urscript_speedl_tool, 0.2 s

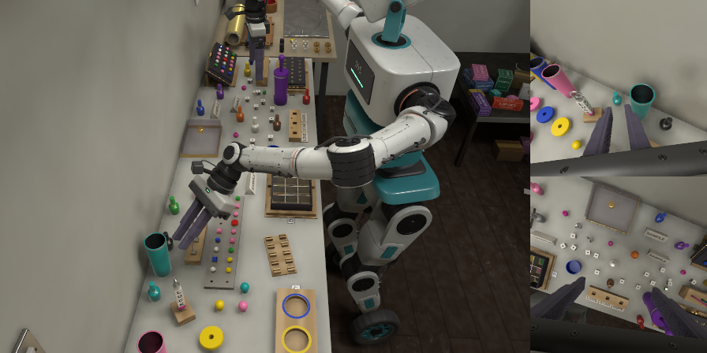R -32 768 1372, 0 100 0, -17 0 99, 128. L -211 873 696, -57 72 -40, -57 0 82, 24. Base. Camera 1029, 0 69 73, 100 0 0

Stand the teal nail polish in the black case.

speedl(in_tool([0.000, 0.000, 0.000, 0.00, 0.00, 0.00]), a=5) # right
rq_move(0) # right
speedl(in_tool([0.112, -0.029, 0.192, 0.00, 0.00, 0.00]), a=5) # left
rq_move(208) # left
set_base([0.000, 0.000, 0.00])
